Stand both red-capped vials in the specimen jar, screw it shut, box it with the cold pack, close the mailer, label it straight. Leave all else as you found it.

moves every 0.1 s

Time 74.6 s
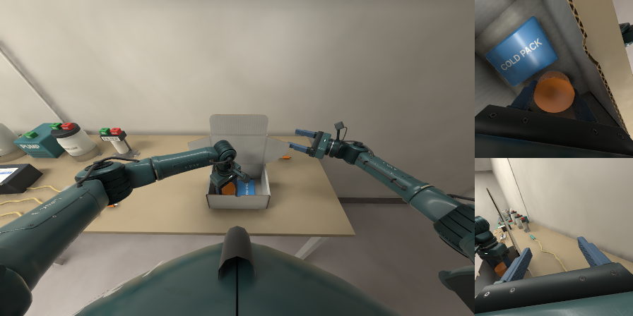C545 R549597381415508553553500585090e606574280 L484639344499600500428499431064e423571305 E500545

R485499486500491500500
R491500479500489500500
R490501479500488500500
R488500482500487500500
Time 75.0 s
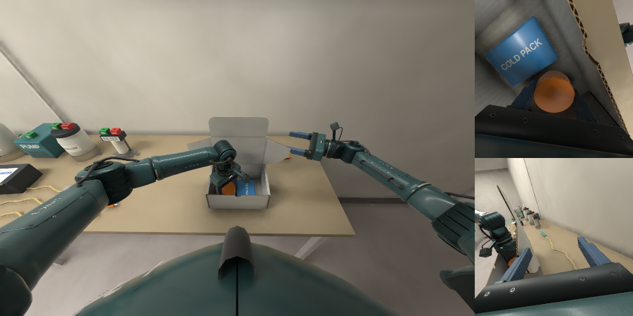C545 R544597373409509540540500592090e606574280 L484639344499600500428499431064e422571305 E500545

R486498485500488500500
R485498487500488500500
R484498488499488500500
R482498491499488500500
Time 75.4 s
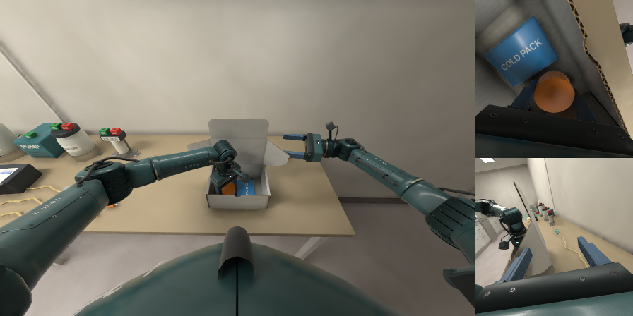C545 R539596368404509525525499597090e604573283 L484639344499600500428499431064e422571305 E500545

R481497493500488500500
R479497494500488500500e486495516
R477496495499489500500
R471496497499492501500
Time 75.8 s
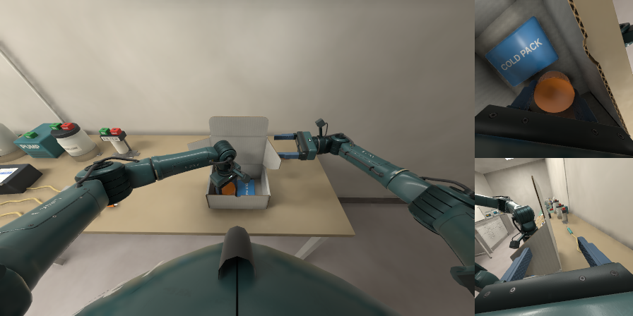C545 R530595364401509506506500600090e598572289 L484639344499600500428499431064e422571305 E500545

R464497498500494501500
R460497500500497500500
R461496501
R468498501
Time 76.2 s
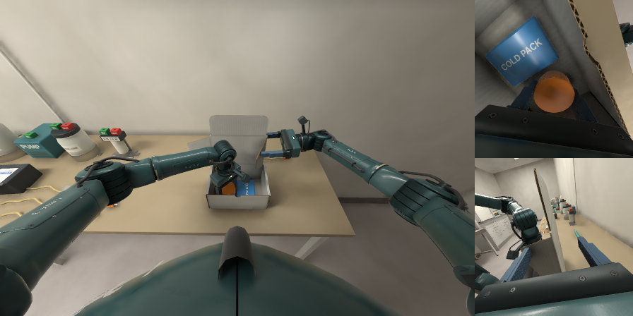C545 R514593364400509500500500600090e591573294 L484639344499600500428499431064e422571305 E500545

R478499501
R488500502
hold
hold
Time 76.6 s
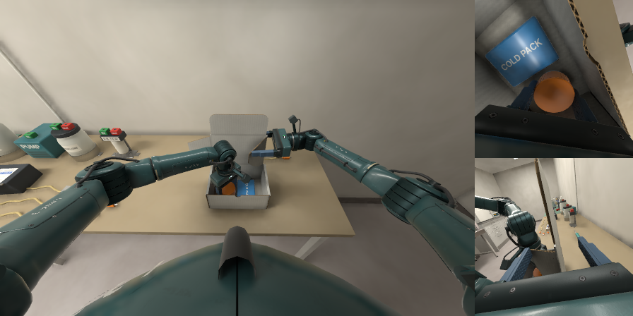C545 R508593364400509500500500600090e589574295 L484639344499600500428499431064e423571305 E500545

R501501501500501500460
R501501501500500500460
R501501501500500500460
R500501502500500500460
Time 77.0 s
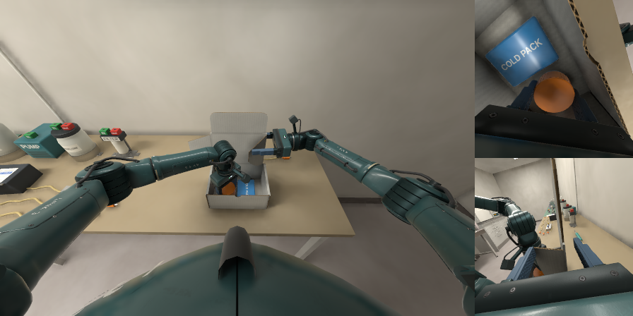C545 R508593364400509500500500600074e589574295 L484639344499600500428499431064e423571305 E500545

R500501501500500500460
R500501501500500500460
R500501501500501500460
R500501501499501500490
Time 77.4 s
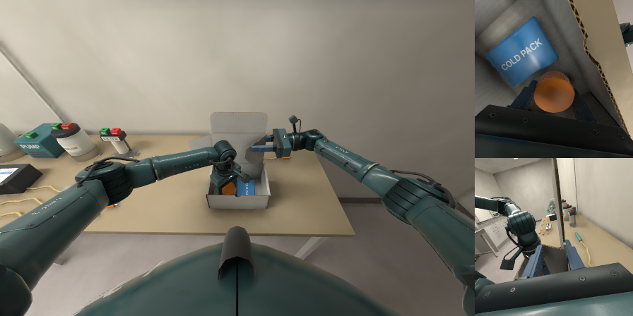C545 R508593364400509501501499600038e590574295 L484639344499600500428499431064e423571305 E500545

R500501501499500500490
R500501501500500500490
R500501501500500500474
R500501501
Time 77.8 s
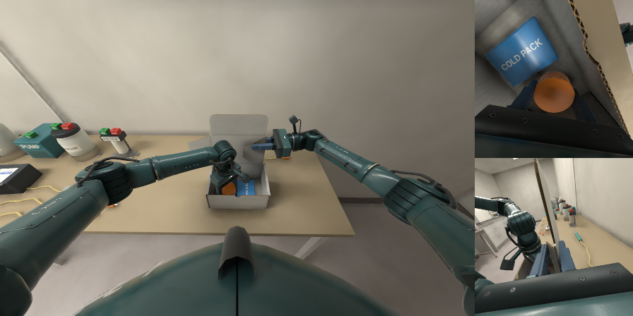C545 R508593364400509501501500600015e590574295 L484639344499600500428499431064e423571305 E500545

hold
hold
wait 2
L500504499
L500502500500500499512
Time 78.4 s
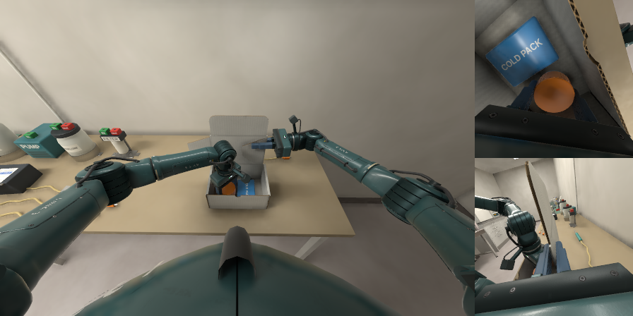C545 R508593364400509500500500600010e589574295 L484639344499600500428499431064e423571305 E500545

hold
hold
L500500500
hold
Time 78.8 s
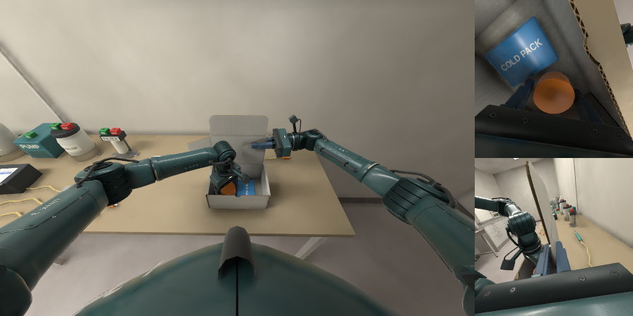C545 R508593364400509500500500600010e589574295 L484639344500600500428500431076e422571305 E500545

hold
L500487500
L499473499500500500460
L499458499500499499460
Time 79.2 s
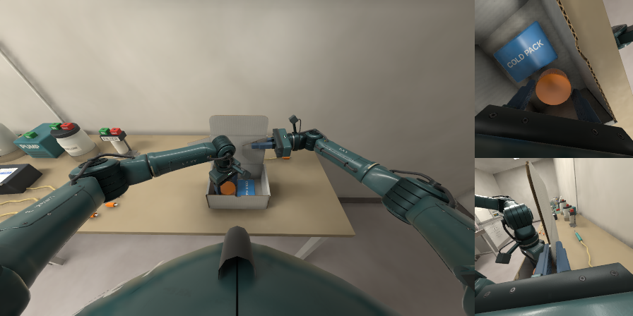C545 R508593364400508500500500600010e589574295 L484632344500600500428500430067e421569306 E500545

L497452497500496497460e487485503
L490451495499489492460
L481459492497482485460
L472469496497476480460
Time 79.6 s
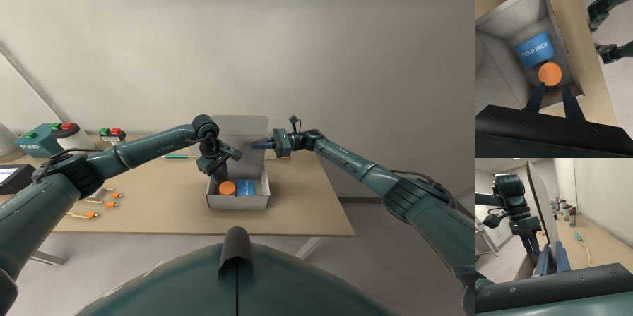C545 R508593364400508501501500600010e589574295 L479613342516599500444509418031e409564304 E500545

L466480502496474478464
L464486507496473478500
L463488511496473478500
L463489516497473477500
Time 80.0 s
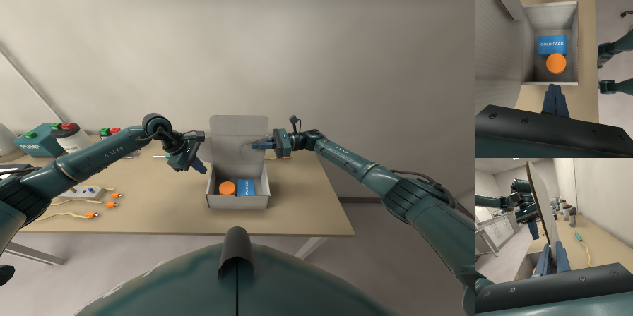C545 R508593364400508501501500600010e589574294 L464606345546589508484517403000e389566289 E500545

L464490520497473477500
L465489525497473477500
L466488531497473477500
L470487537497474478500
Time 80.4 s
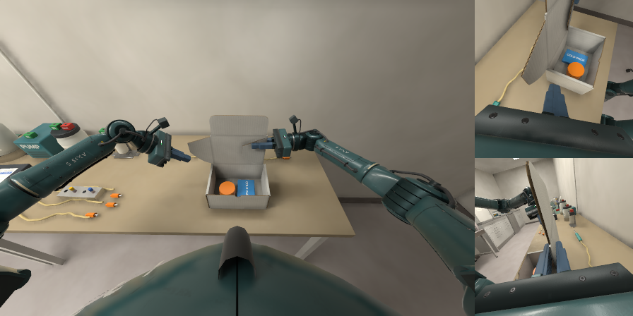C545 R508593364400508501501500600010e589574295 L449601356566570527528511405000e378567276 E500545

L475487540497476480500
L483490534498482485500
L490493525498487490500
L495496514499493495500
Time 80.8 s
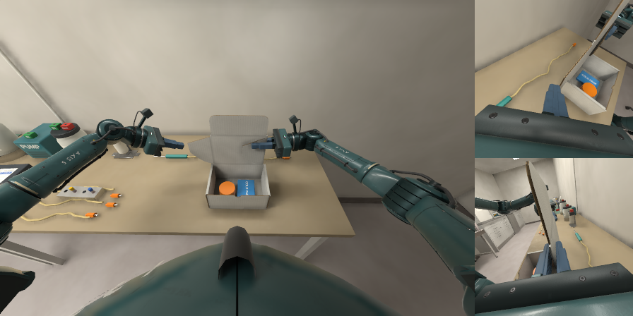C545 R508593364400508501501500600010e589574294 L442597369570558542551500414000e379569275 E500545

hold
hold
hold
hold
L508501504
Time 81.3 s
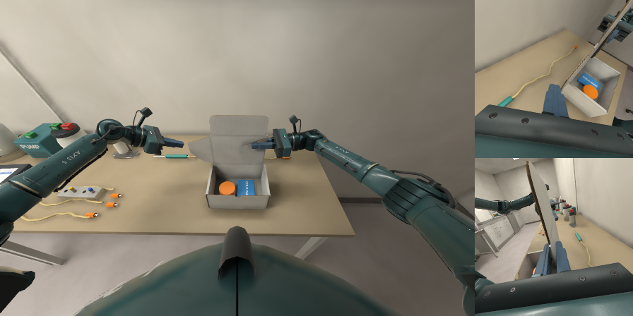C545 R508593364400508501501500600010e589574294 L442597369570557542552500414000e379569276 E500545

L516501508
L525502512
L528503510
L523502495500504500500
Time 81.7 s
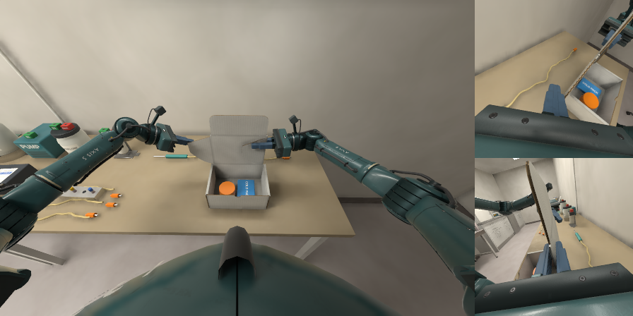C545 R508593364400508501501500600010e589574294 L453598373571557542551500414000e384571281 E500545

L513501478500508500500
L508500470500511500500
L508500470500512500500
L511500475500513500500
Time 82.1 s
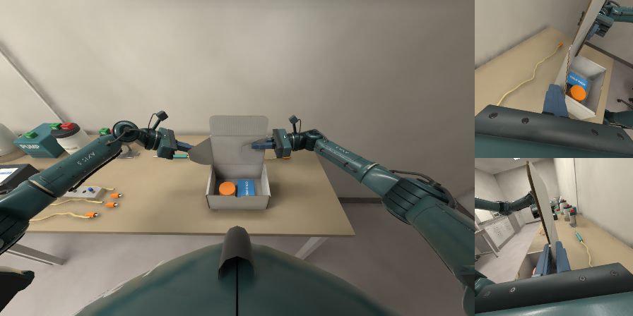C545 R508593363400508500500500600010e589574294 L456598362576557530537500407000e382572278 E500545

L515501480500513500500
L520500484500513500500
L524500486500512500500
L527500488500511500500
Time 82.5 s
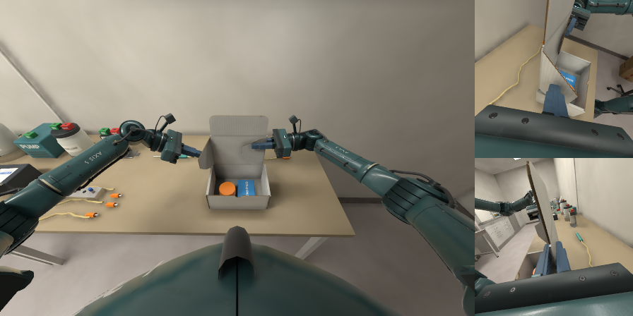C545 R508593363400508500500500600010e589574295 L465598355580558517520500402000e384573280 E500545

R500501501501501500500 L526500488500509500500
R500501498504501500500 L517502490
R500502494508501499500 L508504491
R500503490512501499500 L502507491
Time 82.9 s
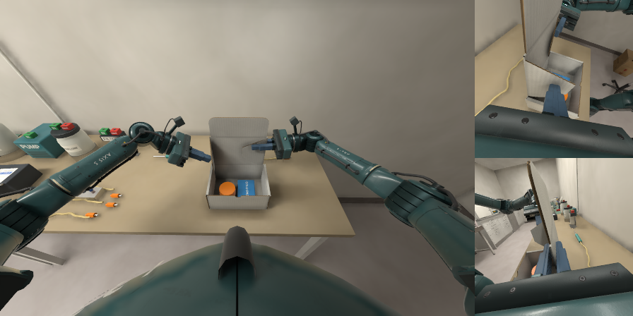C545 R508593362400508500500493600010e590574293 L471599351581558512514500401000e387574282 E500545

R500503487516501499500 L501509489
R500505484518501500500 L502512488
R500506483519501500500 L502512488
R500508483520500499500e512506485 L501514489
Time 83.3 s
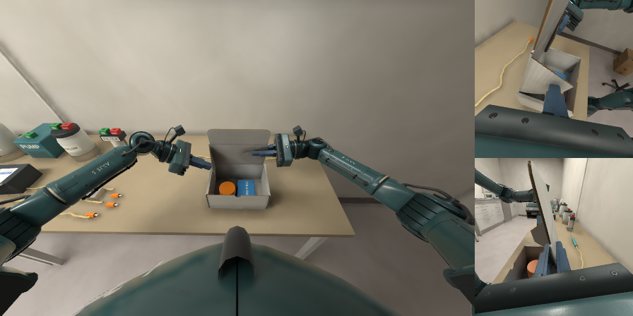C545 R508594355400508503501468595010e595578287 L471604346581558512514500401000e385576278 E500545

R500509484520500499500 L500514490
R500510485520500500500 L500515491
R500511485520500500500 L501515492
R500511486519500500500 L501516493
